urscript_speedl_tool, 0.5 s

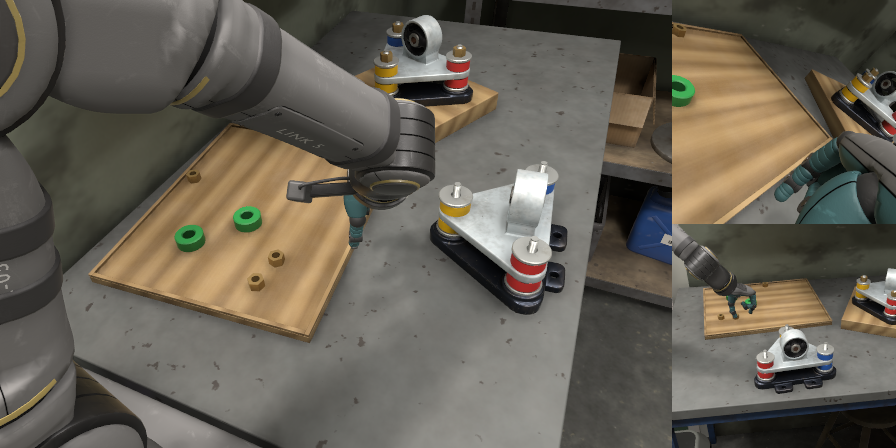R -2 426 465, -15 99 1, 4 -1 100, 21, tips 13 15 105, 13 62 105, 5 37 62. Base. Camera 516, -4 67 74, 100 6 0

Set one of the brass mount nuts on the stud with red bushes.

speedl(in_tool([0.148, 0.034, 0.082, 0.04, -0.22, -0.51]), a=5)
rq_move(197)
set_thumb([0.000, 0.003, 0.000])
set_index([0.000, -0.001, 0.000])
set_middle([0.000, -0.002, 0.001])
set_base([0.000, 0.000, 0.000])
